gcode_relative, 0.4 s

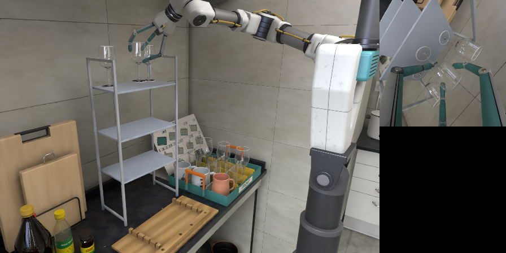R 727 72 685, 76 10 -64, 63 9 77, 61, tips 0 -37 199, 31 18 199, -33 18 199. Base. Camera -143 823 746, 60 -74 -31, -77 -63 1

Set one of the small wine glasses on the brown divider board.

G91 G1 X-68.7 Y5.1 Z5.6 A0.0 B0.0 C0.0 S46.3
